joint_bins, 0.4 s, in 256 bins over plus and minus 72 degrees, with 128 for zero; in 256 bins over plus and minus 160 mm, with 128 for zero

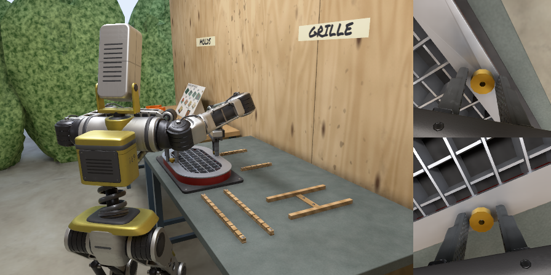R joints 110 43 -120 88 -74 75 105, 497 -252 69, 0 0 -100, 92 40 0, 36. L joints 91 3 -92 93 -89 88 -100, 370 -69 68, 0 0 -100, 17 99 0, 36. Torso joints 345. Base. Camera -994 -558 569, 94 22 -27, 22 -98 -4

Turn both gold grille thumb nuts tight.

124 129 133 128 125 131 47 83 128 128 127 128 128 128 213 84 128 128 128 128
